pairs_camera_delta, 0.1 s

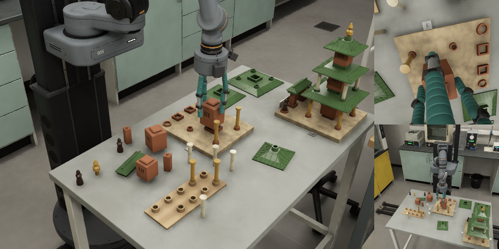R 69 -53 1384, -1 83 56, -98 -12 15, 68. Camera 856, 0 -82 -57

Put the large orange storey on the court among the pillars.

position x=+5 y=+1 z=+8 rotation rx=+0.3 ry=+1.1 rz=+0.3 grip=-7
